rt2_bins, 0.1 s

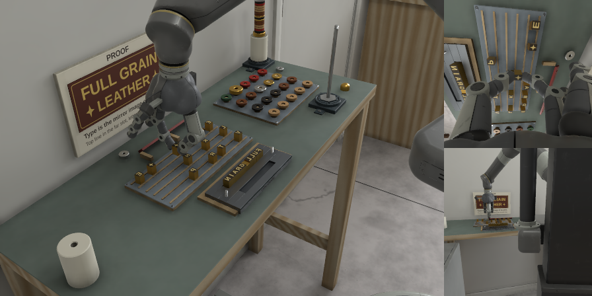R 545 446 71, 8 2 -100, 96 27 8, 11, tips 0 -18 176, 30 106 171, 0 16 178, -30 106 171. Base. Camera -170 885 631, 64 -51 -57, -64 -77 -3

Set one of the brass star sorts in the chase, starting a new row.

0 116 116 128 129 125 128 255 128 128 128 128 125 129 128 128 128 128 126 129 128 128 128
